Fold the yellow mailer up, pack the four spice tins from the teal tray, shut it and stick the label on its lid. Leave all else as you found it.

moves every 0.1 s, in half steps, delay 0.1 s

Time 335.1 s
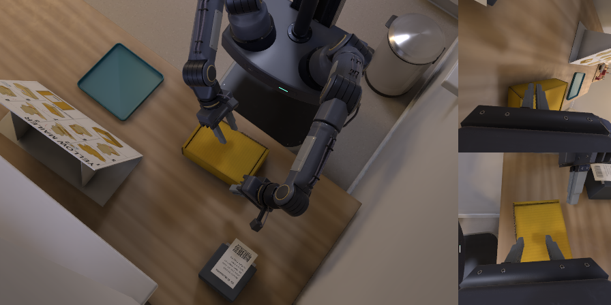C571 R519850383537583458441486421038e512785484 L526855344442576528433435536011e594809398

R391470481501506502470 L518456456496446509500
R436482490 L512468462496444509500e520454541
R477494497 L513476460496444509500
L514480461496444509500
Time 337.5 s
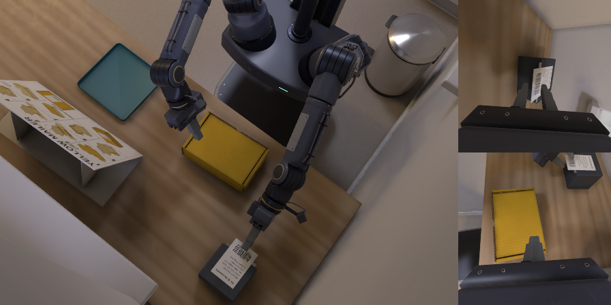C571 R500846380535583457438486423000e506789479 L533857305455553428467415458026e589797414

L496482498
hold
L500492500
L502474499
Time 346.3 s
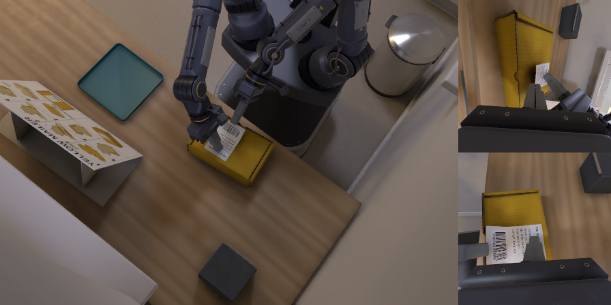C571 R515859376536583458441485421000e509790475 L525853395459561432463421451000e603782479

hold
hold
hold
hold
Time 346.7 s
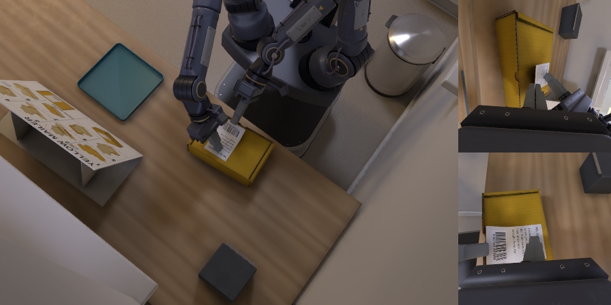C571 R515859376536583458441486421000e509790475 L525854395460561432463421451008e603782479

hold
hold
hold
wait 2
L503498501
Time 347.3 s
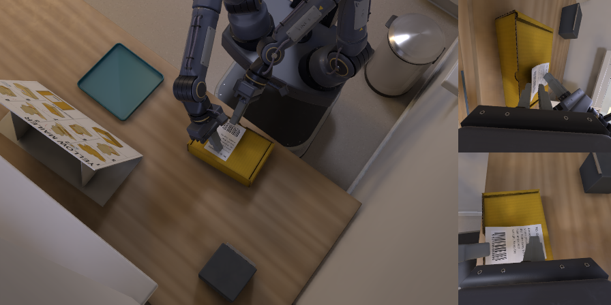C571 R515859376536583458441486421000e509790475 L525854395460561432462421451014e603782479

hold
hold
hold
hold
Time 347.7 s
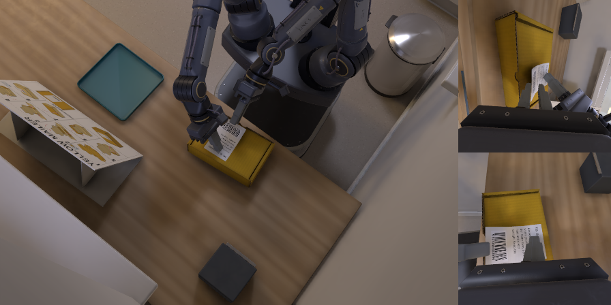C571 R515859376536583458441486421000e509790475 L526853395460561432462421451014e603782479

L512480521
L524460539
L528452544
R501504502 L528448535500502500540
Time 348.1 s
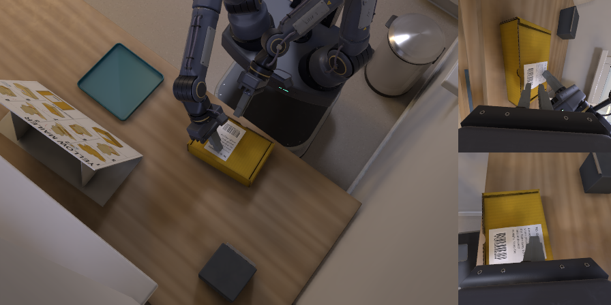C571 R515859376536583458441486421000e509790475 L529848400459561432462421451014e610781480

R504492507 L537440508500504500540e584490466
R508480514 L550436482500506500540e593492444
R513480518498500501500 L547456474500506500540e573498454
R512492521 L534482482499504498540e527506507
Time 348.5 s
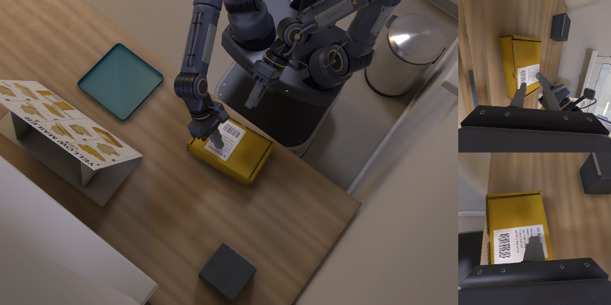C571 R516856378536584458441486421000e510789476 L537836400456562434461421452041e629780474

R508498516 L525492487499502498540e490510553
R505498513 L518490491498502501540e474512569
R506498510 L514490492498502501540e475510552
R507500512 L515492491500502500540e484508535
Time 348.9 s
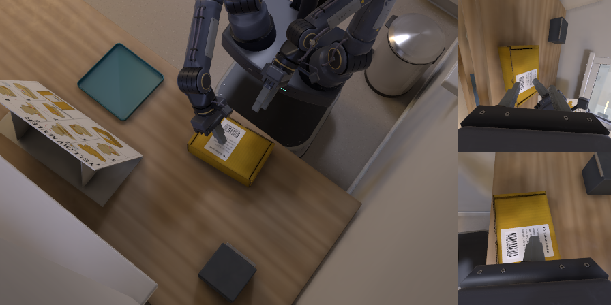C571 R518856381536583458441485421000e510787480 L542834397455561435460421454068e630781481

R508500514 L522490487500504500535e486510532
R511500514 L528488485500504500500e486510534
R509506511 L535486481500506500500e486510532
R503510505 L540484478500506500500e488508523
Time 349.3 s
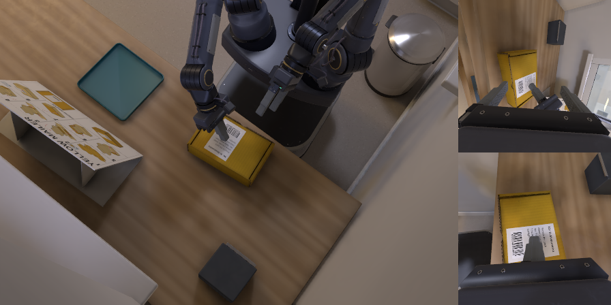C571 R520856383536583458441485421000e511786483 L546832395454562436458421454110e627784488

R501512502 L544482476500506500500e493506516
R501512502 L540482478498508501500e496504509
L523488488
R501500502
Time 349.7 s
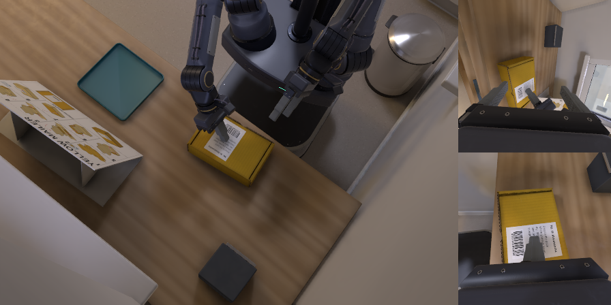C571 R520859384536583458441485421000e510786482 L556828389450561439457421457110e625785492

R502488503 L503498501
R505478509
R520482533
R531498551
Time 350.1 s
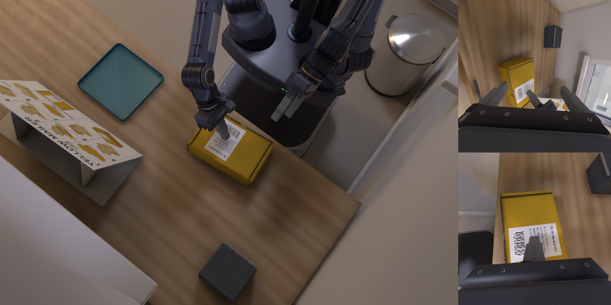C571 R520857384536583458441485421000e511786483 L556828389450561439456421457110e626785492

R524512539
R508522514
R501518502 L500500500
R499498503502502499540
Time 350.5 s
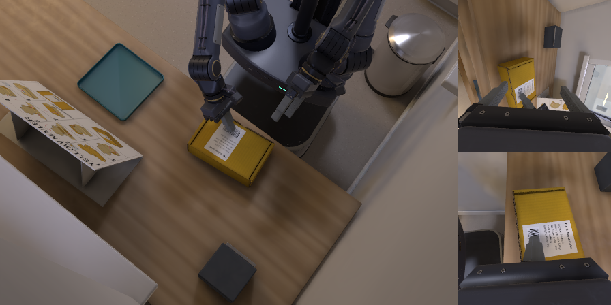C571 R525859391535583458441485421000e511784490 L556828389450561439456421457110e625785492

R489458513503510501540e513490522
R477418528505520501540
R461416551508536502540
R442436570513550502540
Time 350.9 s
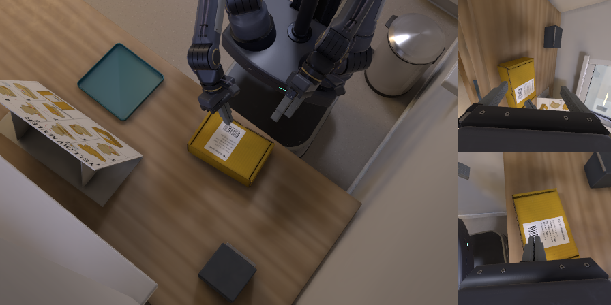C571 R521848396530585456432487428009e513782495 L556828389450561439456421457110e625785492

R437446578514554501540
R439450574513552502540
R462470546508532502540
R487490517505512501540
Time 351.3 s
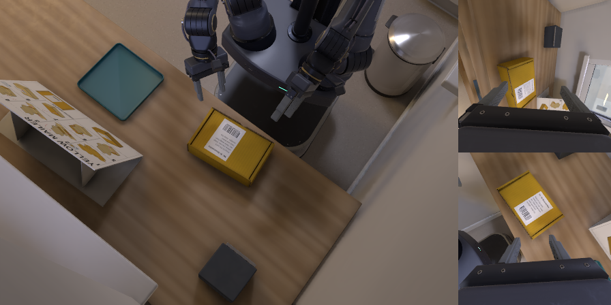C571 R508837411513589456410492457066e513780513 L556828389450561439456421457110e625785492

R501500502503502501537
hold
hold
hold
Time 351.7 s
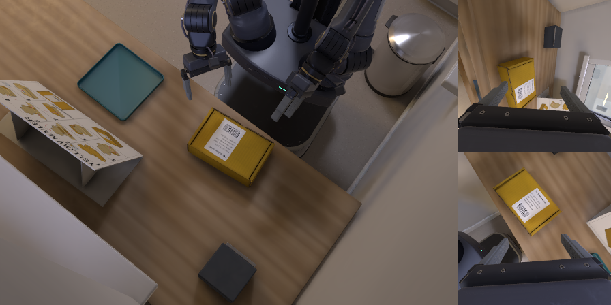C571 R507837412512589457409492459110e513780514 L556828389450561439456421457110e625785492

hold
hold
hold
hold
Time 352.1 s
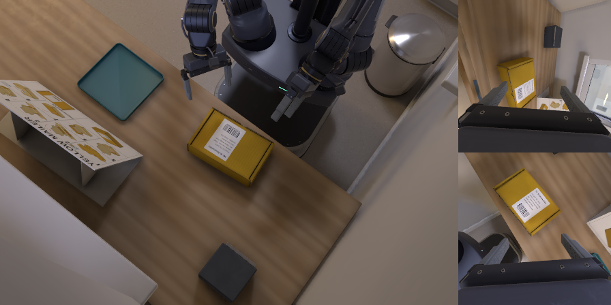C571 R507837412512589457409492459110e513780514 L556828389450561439456421457110e625785492

hold
hold
hold
hold
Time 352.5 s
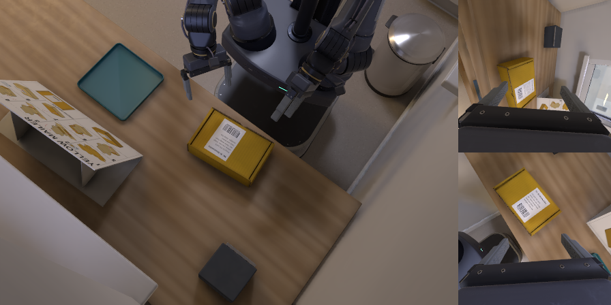C571 R507837412512589457409492459110e513780514 L556828389450561439456421457110e625785492

done
